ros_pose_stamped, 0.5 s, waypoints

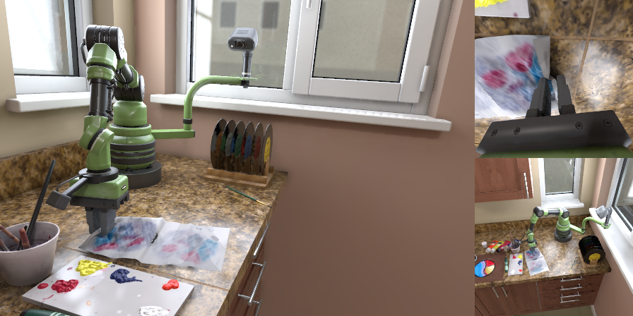R 317 -112 20, 0 0 -100, -54 -84 0, 14. Camera 934 -152 332, -84 47 -26, 47 88 6
pose: {position: {x: 0.3165, y: -0.1122, z: 0.0201}, orientation: {x: -0.959, y: 0.284, z: -0.001, w: 0.001}}
gripper: {position: 0.0136}

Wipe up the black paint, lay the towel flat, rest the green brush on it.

pose: {position: {x: 0.3324, y: -0.0867, z: 0.0201}, orientation: {x: -0.959, y: 0.283, z: -0.001, w: 0.001}}
gripper: {position: 0.0930}
